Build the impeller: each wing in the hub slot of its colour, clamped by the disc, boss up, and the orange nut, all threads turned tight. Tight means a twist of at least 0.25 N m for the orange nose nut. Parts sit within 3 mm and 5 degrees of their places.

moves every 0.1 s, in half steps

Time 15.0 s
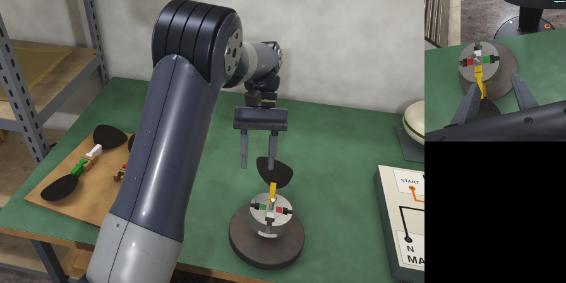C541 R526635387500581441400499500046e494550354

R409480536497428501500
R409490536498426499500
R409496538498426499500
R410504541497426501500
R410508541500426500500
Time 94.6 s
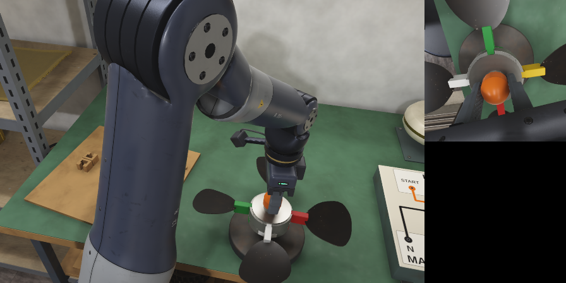C541 R535644370500600500519500598037e491533322

R501500498499620497500
R501500498499622497500
R500500500498618499500
R500500500498620499500
R500500500498620499500
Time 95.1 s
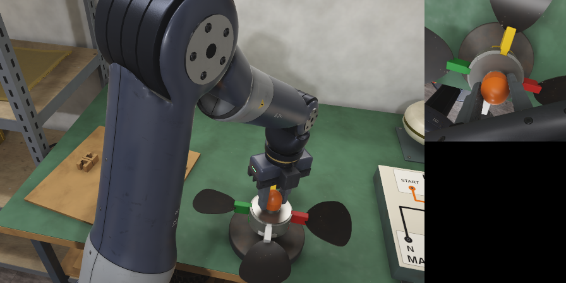C541 R535645370499600500597501525037e491533322

R500500500499620497500
R500500500499610497500
R501498498498568499500
R501498498498524499500
hold
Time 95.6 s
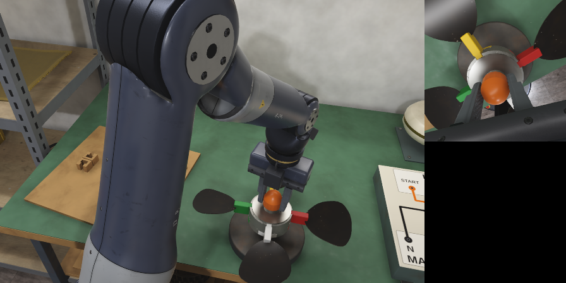C541 R535645370499600500588501452037e491533322

R500498500501500498500
hold
hold
R500498500500500500510
hold
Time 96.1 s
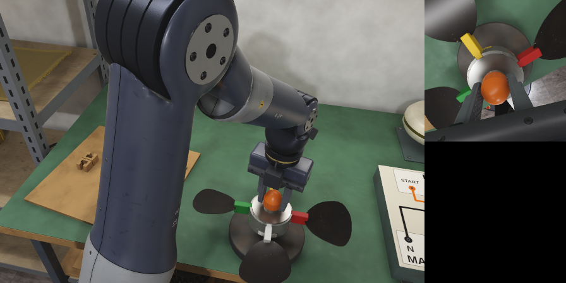C541 R535644370499600500587501452042e491533322

R501500498
hold
R499500497500492500500
R499500497500450500500
R500500500500406500500
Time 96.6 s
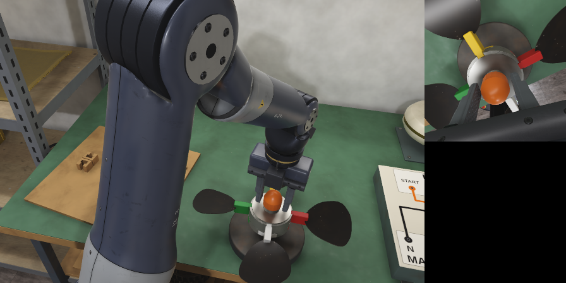C541 R535645369500600500594500465047e491533322

R500498500501384503500
R501498498501380503500
R501500498502382501500
R499500497502382501500
R499500497501380503500
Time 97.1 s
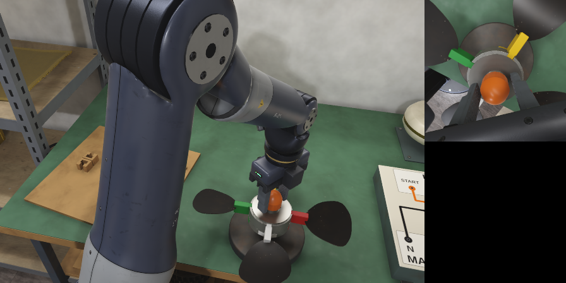C541 R535645370500600500573500568047e491533322

R500498500501380503500
R500498500501380503500
R500500500502380501500
R501500498502382501500
R501500498499380502500
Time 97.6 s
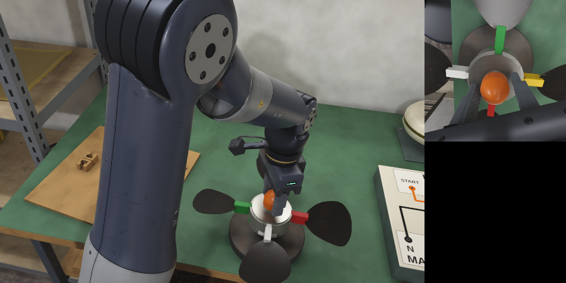C541 R535645370500600500470500595047e491533322

R501498498499380502500
R500500500501382503500
R498500499502382501500
R501500498502380501500
R501498498501380503500
